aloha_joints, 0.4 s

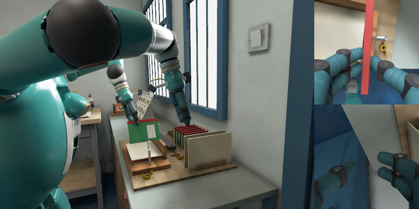R joints 87 68 -62 106 85 -92 -18, 495 -242 267, 24 -7 -97, 27 96 0, 28, tips 0 -23 145, 12 22 146, -12 22 147. L joints 110 51 -93 128 -103 58 25, 376 14 207, 29 -25 -92, 11 -95 29, 2, tips 0 10 145, 12 -10 146, -12 -10 146. Torso joints 485. Base. Camera 285 -734 392, 24 96 -15, 97 -25 -4
[1.916, 0.889, -1.629, 2.234, -1.797, 1.014, 0.431, 0.02, 0.000, 0.010, 0.145, 0.012, -0.010, 0.146, -0.012, -0.010, 0.146, 1.514, 1.188, -1.086, 1.848, 1.480, -1.611, -0.307, 0.22, 0.000, -0.023, 0.145, 0.012, 0.022, 0.146, -0.012, 0.022, 0.147, 0.485, 0.000, 0.000, 0.000]

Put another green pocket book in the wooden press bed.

[1.818, 0.860, -1.672, 2.230, -1.929, 0.970, 0.412, 0.00, 0.000, -0.017, 0.127, 0.012, 0.014, 0.134, -0.012, 0.013, 0.134, 1.476, 1.232, -1.055, 1.878, 1.490, -1.538, -0.655, 0.10, 0.000, -0.011, 0.142, 0.012, 0.012, 0.144, -0.012, 0.012, 0.144, 0.485, 0.000, 0.000, 0.000]
